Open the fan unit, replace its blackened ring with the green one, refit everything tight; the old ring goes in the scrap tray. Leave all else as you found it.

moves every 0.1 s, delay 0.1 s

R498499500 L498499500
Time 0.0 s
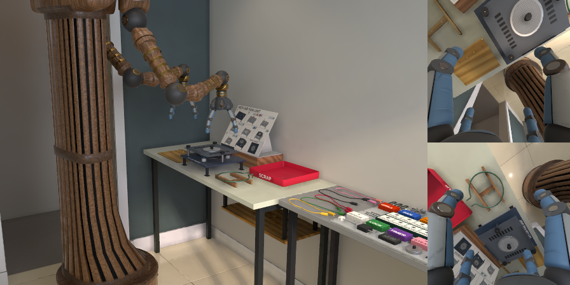C513 R510625885500600500429500571196t500390679i609500679m500609679r391500679e452566799 L451619969500600500571500429196t500610679i610500679m500390679r390500679e385555888

B503498499
B509491497
B518483494
B526475491
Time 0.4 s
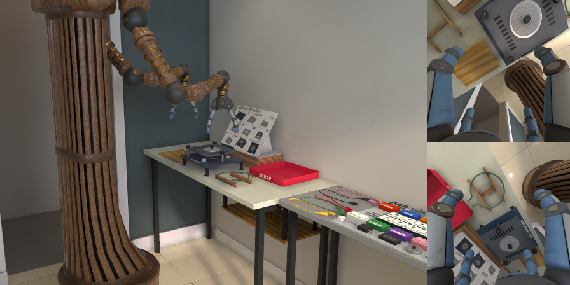C513 R513624885500600500430500571196t500390679i609500679m500609679r391500679e455566799 L454619968500600500570500429196t500610679i610500679m500390679r390500679e387555888

B534468488
B539463486
B543460485
B544458485
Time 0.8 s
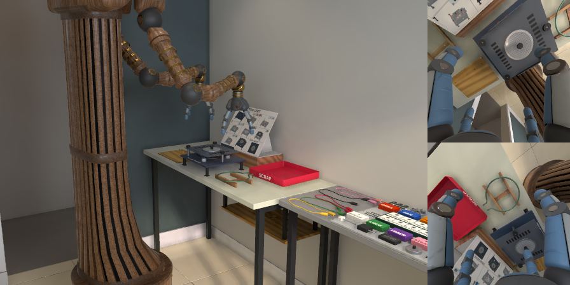C513 R536625878500600500433500574196t500390679i609500679m500609679r391500679e472566796 L481620964500600500567500426196t500610679i610500679m500390679r390500679e408554887

B543459485
B541461485
R496497500 B537464486
B532469488
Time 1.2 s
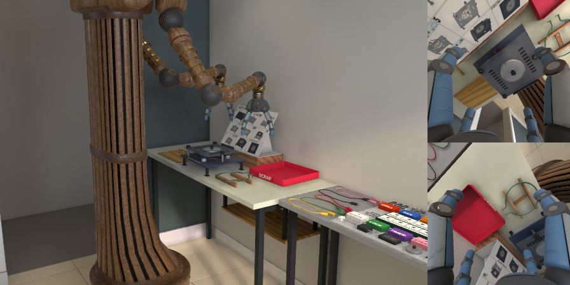C513 R563625869500600500436500577196t500390679i609500679m500609679r391500679e494566790 L511619958500600500564500423196t500610679i610500679m500390679r390500679e435555884

B526476491
B518484494
B509492497
hold
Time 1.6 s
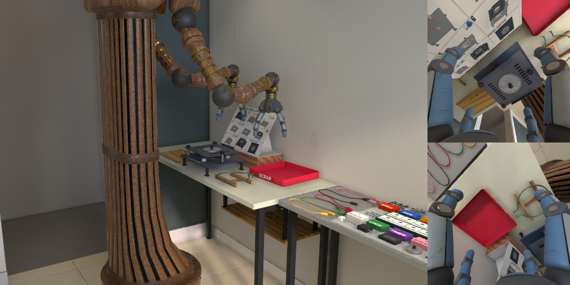C513 R577625864499600500438499579196t500390679i609500679m500609679r391500679e508566785 L528620954499600500562501421196t500610679i610500679m500390679r390500679e451555881

hold
hold
hold
hold
